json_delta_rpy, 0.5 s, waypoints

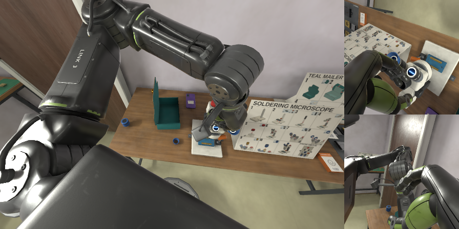R 253 -166 548, -35 61 -71, 29 79 54, 46, tips 15 16 124, 24 77 126, 7 77 125, -10 40 66, -21 39 59. L 346 2 347, 44 39 -81, -3 91 42, 20, tips 15 -30 124, 24 -64 126, 6 -64 125, -10 -40 66, -21 -39 59. Base. Head 26 53. Camera 88 31 663, 53 27 -80, 44 -90 0

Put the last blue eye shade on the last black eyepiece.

{"right": {"position": {"x": 0.7, "y": -0.2, "z": 0.0}, "rotation": {"roll": 0.2, "pitch": 0.1, "yaw": 0.4}, "thumb": {"thumb_x": -0.1, "thumb_y": 0.1, "thumb_z": 0.0}, "index": {"index_x": 0.4, "index_y": 0.8, "index_z": 0.0}, "middle": {"middle_x": 0.0, "middle_y": 0.9, "middle_z": 0.0}, "ring": {"ring_x": -0.1, "ring_y": 0.0, "ring_z": -0.2}, "little": {"little_x": 0.3, "little_y": 0.1, "little_z": 0.1}}, "left": {"position": {"x": 1.0, "y": 4.9, "z": 12.0}, "rotation": {"roll": -1.3, "pitch": 0.6, "yaw": 2.0}, "grip": 0.35, "thumb": {"thumb_x": 0.0, "thumb_y": 10.0, "thumb_z": 0.0}, "index": {"index_x": 0.0, "index_y": -10.0, "index_z": 0.0}, "middle": {"middle_x": 0.0, "middle_y": -10.0, "middle_z": 0.0}, "ring": {"ring_x": -0.1, "ring_y": -0.2, "ring_z": -0.8}, "little": {"little_x": -0.2, "little_y": -0.5, "little_z": -1.0}}, "head": {"pan": -0.1, "tilt": 0.0}}
